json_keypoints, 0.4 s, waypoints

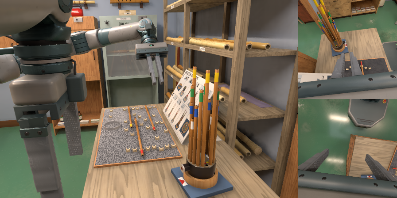R 469 -230 277, 0 0 -100, 0 100 0, 128. L 705 227 310, 5 -66 -75, -100 -5 -2, 17. Base. Camera 567 -526 489, 13 94 -31, 99 -14 -3
{"right": {"points": [469.1, -230.5, 397.4, 468.7, -304.4, 277.3, 468.7, -156.4, 277.4]}, "left": {"points": [698.7, 306.7, 399.3, 686.6, 226.1, 309.3, 723.3, 228.1, 310.1]}, "base": [0.0, 0.0, 0.000]}

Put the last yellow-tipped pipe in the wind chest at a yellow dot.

{"right": {"points": [469.0, -230.5, 397.7, 468.6, -304.3, 277.6, 468.7, -156.3, 277.8]}, "left": {"points": [647.6, 373.0, 320.9, 631.0, 344.2, 204.1, 667.7, 344.9, 204.5]}, "base": [0.0, -0.1, 0.000]}
